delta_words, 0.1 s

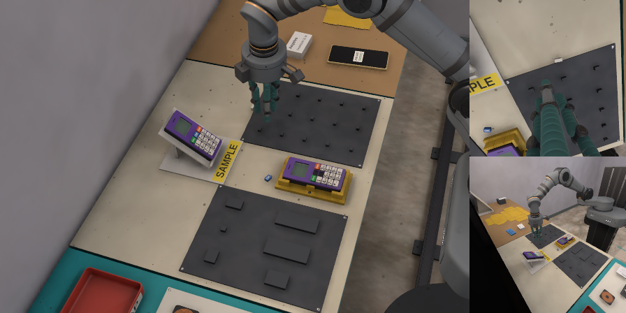R 7 1004 1000, 0 100 4, -9 -4 100, 29. Camera 1830, -5 76 65, 100 7 0

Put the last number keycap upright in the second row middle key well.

R left 27 down 6 away 41 tipnear 1 cw 1
